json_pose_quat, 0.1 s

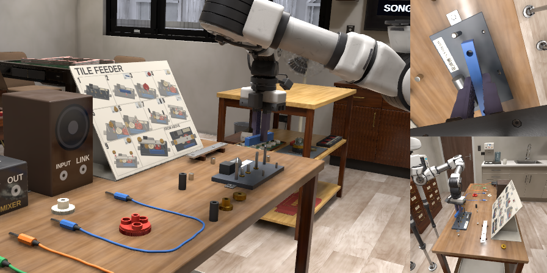R 583 -237 106, 0 0 -100, -95 31 0, 13. Base. Camera 275 961 373, 35 -91 -22, -93 -37 5
{"arm": {"position": [0.583, -0.237, 0.106], "rotation": [0.001, -0.589, 0.808, 0.001], "gripper": 0.013}, "base": [0.000, 0.000, 0.000]}

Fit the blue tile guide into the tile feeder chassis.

{"arm": {"position": [0.559, -0.242, 0.074], "rotation": [0.001, -0.634, 0.773, 0.001], "gripper": 0.000}}
